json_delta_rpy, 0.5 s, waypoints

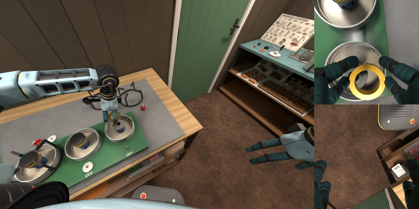R 274 -348 220, -1 0 -100, 0 100 0, 112, tips 19 -66 131, 19 66 131, -19 66 131, -19 -66 131. L 411 266 150, -10 24 -97, 90 44 1, 28, tips 18 25 129, 19 -19 129, -19 -33 131, -19 36 131. Base. Camera 129 8 611, 63 7 -77, 11 -99 0

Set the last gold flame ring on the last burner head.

{"right": {"position": {"x": -0.1, "y": 0.3, "z": -0.2}, "rotation": {"roll": -0.1, "pitch": -0.1, "yaw": 0.0}, "index": {"index_x": 0.0, "index_y": -0.1, "index_z": 0.0}, "middle": {"middle_x": 0.0, "middle_y": -0.1, "middle_z": 0.0}, "ring": {"ring_x": 0.0, "ring_y": 0.1, "ring_z": 0.0}}, "left": {"position": {"x": -23.4, "y": -19.0, "z": -13.7}, "rotation": {"roll": -0.2, "pitch": 0.7, "yaw": 7.8}, "thumb": {"thumb_x": 0.0, "thumb_y": -0.1, "thumb_z": 0.0}, "index": {"index_x": 0.0, "index_y": 0.4, "index_z": -0.3}, "middle": {"middle_x": 0.0, "middle_y": 14.8, "middle_z": -2.6}, "ring": {"ring_x": 0.0, "ring_y": -16.6, "ring_z": -2.6}}, "base": {"forward": 0.0, "left": -0.1, "turn_left": 0.0}}
